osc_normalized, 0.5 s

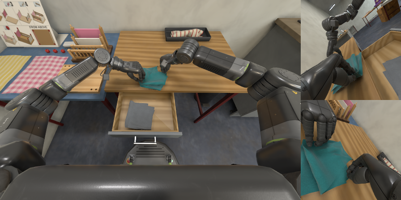R 577 -86 833, 3 -1 -100, 85 53 2, 0, tips 15 42 124, 22 53 126, 4 51 125, -13 51 122, -27 53 109. L 506 55 833, 2 -35 -94, -3 94 -35, 0, tips 14 -34 125, 22 -48 125, 4 -50 126, -13 -47 121, -28 -48 109. Base. Head 0 54. Camera 121 0 1287, 48 0 -87, 0 -100 0

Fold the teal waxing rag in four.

[0.104, 0.103, 0.083, -0.018, -0.014, 0.379, 0.08, 0.000, -0.157, 0.004, -0.006, 0.152, 0.004, 0.000, 0.152, 0.001, 0.000, 0.139, -0.001, 0.003, 0.144, -0.003, 0.000, -0.002, 0.000, 0.000, 0.000, 0.000, 1.00, 0.000, 0.000, 0.000, 0.000, 0.000, 0.000, 0.000, 0.000, 0.000, 0.000, 0.000, 0.000, 0.000, 0.000, 0.000, 0.000, 0.000, 0.000, 0.000, 0.000]
